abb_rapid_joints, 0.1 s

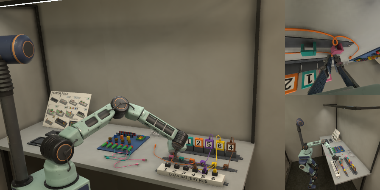R joints 2 71 -46 76 -74 -78 -125, 713 -124 874, 56 55 -62, -70 71 0, 9. Torso joints 361. Base. Camera -566 -1004 1644, 73 63 -26, 64 -77 -6
MoveAbsJ [1.6,71.2,-45.8,76.0,-73.7,-78.4,-124.8], vmax, fine, tool0;
g_MoveTo 9.5;
Set_torso [361.5];
Set_base [0.0,0.0,0.0];

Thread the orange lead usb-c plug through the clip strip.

g_MoveTo 0.0;
Set_base [0.0,-0.2,0.0];
